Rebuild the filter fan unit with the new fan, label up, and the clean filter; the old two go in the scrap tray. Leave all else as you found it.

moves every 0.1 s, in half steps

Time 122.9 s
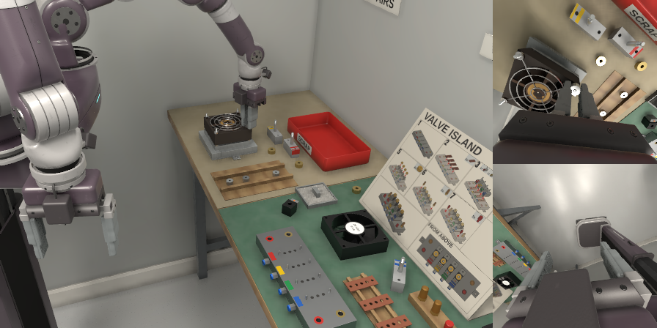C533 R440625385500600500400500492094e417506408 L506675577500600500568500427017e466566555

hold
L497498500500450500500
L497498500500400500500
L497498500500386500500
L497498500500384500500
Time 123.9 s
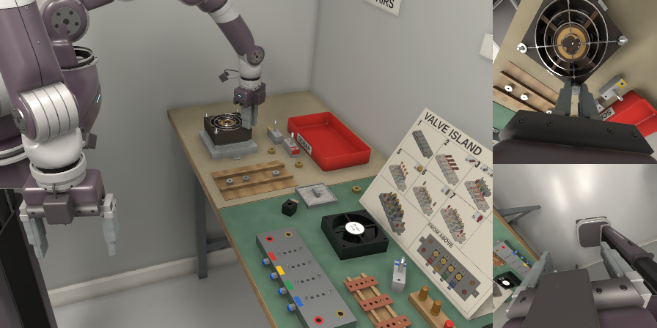C533 R440625385500600500400500492094e417506408 L506675577500600500554500584017e466566555

L494498499500384500500
L494498499500384500500
L494498499499382498500
L496498498499382498500
L496498498497384500500
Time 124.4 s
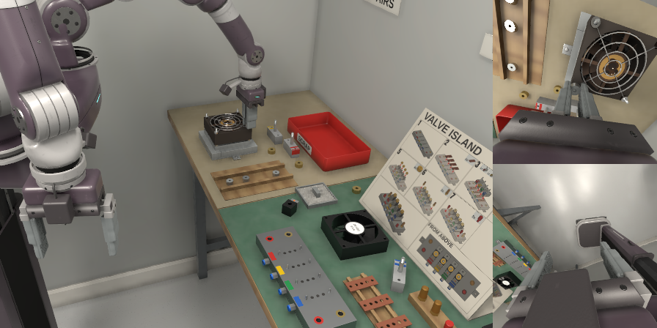C533 R440625385500600500400500492094e417506408 L506675578500600501448500585017e466565555

L495498496497384500500
L495498496497384500500
L495498496497384500500
L495498496499384498500
L495498496499384498500
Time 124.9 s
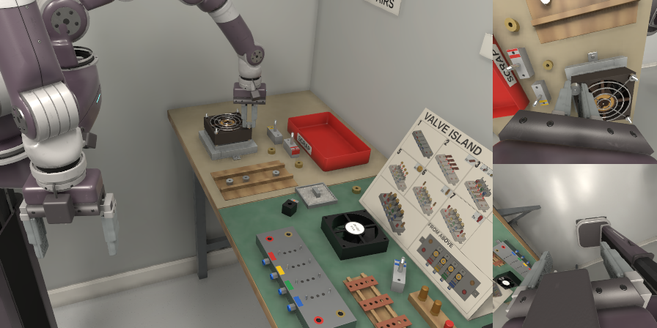C533 R440625386500600500400500492094e417506408 L506675578500600501400500492017e466565555

L495498496499382498500
L498498497499382498500
L498498497499384498500
L498498497499384498500
L498498497499384498500
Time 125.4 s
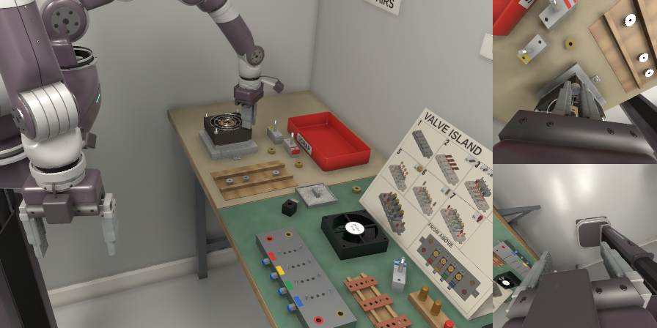C533 R440625385500600500400500492094e417506408 L506675577500600501464500407017e466565555

L498498497499382498500
L498498497499392498500
L499498498499434498500
L499498498500476500500
hold
